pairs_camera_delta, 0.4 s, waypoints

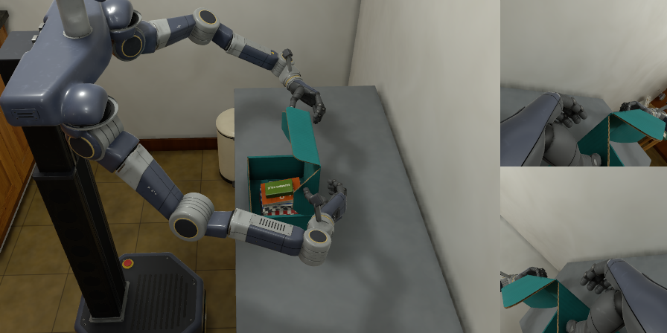R 187 57 1377, -33 -43 84, 94 -25 24, 57, tips 15 11 124, 21 83 126, 4 83 125, -13 83 121, -28 85 109. L 171 -166 1609, -23 84 -50, -97 -16 19, 57, tips 15 -11 124, 21 -83 126, 4 -83 125, -13 -83 121, -27 -85 110. Base. Camera 2044, 0 -72 -69

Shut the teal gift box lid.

R: position x=-5 y=-7 z=+6 rotation rx=+0.0 ry=+0.0 rz=+0.0 grip=+1 thumb thumb_x=+0 thumb_y=+1 thumb_z=+0 index index_x=+0 index_y=+0 index_z=+0 middle middle_x=+0 middle_y=+0 middle_z=+0 ring ring_x=+0 ring_y=+0 ring_z=+0 little little_x=+0 little_y=-1 little_z=+0 | L: position x=-4 y=+6 z=-7 rotation rx=+0.0 ry=+0.0 rz=-0.1 grip=-1 thumb thumb_x=+0 thumb_y=+0 thumb_z=+0 index index_x=+0 index_y=+1 index_z=+0 middle middle_x=+0 middle_y=+0 middle_z=+0 little little_x=+0 little_y=+1 little_z=+0 | base forward=+0 left=+0 turn_left=+0.0
